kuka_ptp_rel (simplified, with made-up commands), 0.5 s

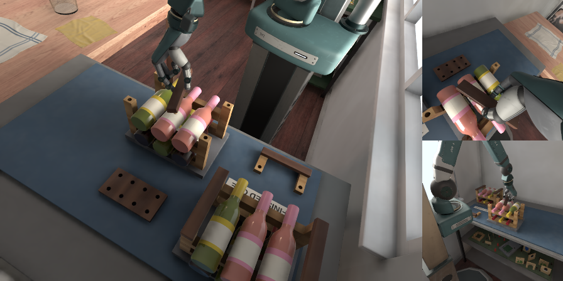R joints 15 17 128 22 54, 470 -72 1018, -3 51 -86, 41 -78 -48, 12, tips 15 29 124, 16 67 125, 6 44 65. Torso joints 718. Base. Camera 815 226 1427, -53 -27 -81, -61 78 13

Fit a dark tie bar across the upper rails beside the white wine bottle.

PTP_REL {A1 9.69, A2 6.80, A3 -10.14, A4 5.10, A5 4.49}
GRIP(0.0)
